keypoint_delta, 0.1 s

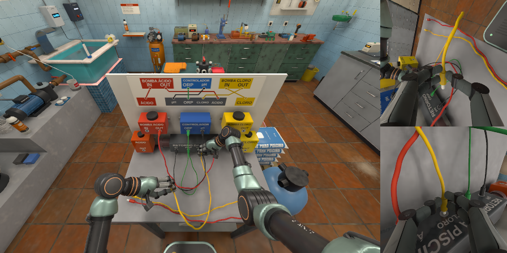R 70 695 450, -54 84 7, -84 -53 -4, 5, tips 0 -11 144, 12 9 146, -12 12 147. L -80 581 206, 69 69 20, -61 71 -36, 5, tips 0 11 143, 12 -10 146, -12 -12 146. Base. Head 0 46. Camera 762, 0 72 70, 100 0 0

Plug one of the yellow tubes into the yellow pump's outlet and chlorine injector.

R501500507496497501504502502t500531480i500474485m500471485 L500500500503497502497504499t500471481i500525487m500525486 B500500500
